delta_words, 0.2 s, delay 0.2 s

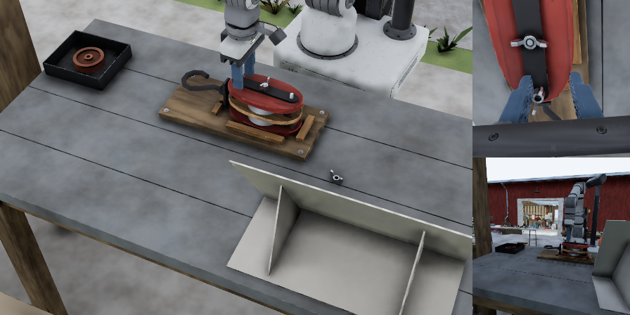R -19 972 1139, -1 100 0, -49 0 -87, 40. Base. Camera 1932, -3 73 68, 100 4 0

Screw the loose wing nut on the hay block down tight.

R left 5 near 9 tipaway 0 B500500500
